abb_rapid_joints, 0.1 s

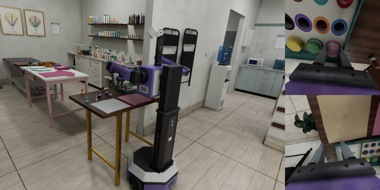R joints 139 98 64 134 -22 -143 96, 330 -359 182, 0 0 -100, 0 100 0, 50. L joints 99 9 72 76 -67 -82 87, 580 -24 53, 26 -2 -97, 8 100 0, 38. Torso joints 692. Base. Camera -880 1212 579, 63 -71 -31, -73 -68 7
T_ROB_R: MoveAbsJ [138.6,97.7,64.4,134.1,-22.3,-142.6,95.7], vmax, fine, tool0;
T_ROB_R: g_MoveTo 50.1;
T_ROB_L: MoveAbsJ [99.2,8.8,72.4,76.1,-67.3,-82.4,87.5], vmax, fine, tool0;
T_ROB_L: g_MoveTo 38.1;
Set_torso [691.6];
Set_base [0.0,0.0,0.0];

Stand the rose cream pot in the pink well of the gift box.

T_ROB_L: MoveAbsJ [98.8,8.7,72.0,76.0,-67.8,-81.8,87.4], vmax, fine, tool0;
T_ROB_L: g_MoveTo 33.3;
Set_base [0.1,0.0,0.0];
